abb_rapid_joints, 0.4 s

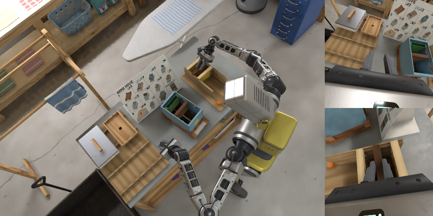R joints 51 44 -36 59 -85 83 -75, 560 -301 920, 19 65 -74, 96 -28 0, 21. L joints 73 96 -67 134 -113 51 39, 435 330 1085, 76 -13 -64, -17 -99 0, 30. Torso joints 436. Base. Camera 2 574 2486, 35 -28 -89, -83 -53 -16
T_ROB_R: MoveAbsJ [50.8,43.8,-35.6,58.9,-85.3,82.7,-74.6], vmax, fine, tool0;
T_ROB_R: g_MoveTo 20.8;
T_ROB_L: MoveAbsJ [72.9,96.0,-66.8,134.0,-113.4,50.6,38.6], vmax, fine, tool0;
T_ROB_L: g_MoveTo 30.0;
Set_torso [436.1];
Set_base [0.0,0.0,0.0];

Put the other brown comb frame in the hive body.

T_ROB_R: MoveAbsJ [52.1,44.4,-33.3,61.7,-86.6,85.8,-71.0], vmax, fine, tool0;
T_ROB_R: g_MoveTo 0.0;
T_ROB_L: MoveAbsJ [72.9,95.8,-66.7,133.9,-113.3,50.6,38.5], vmax, fine, tool0;
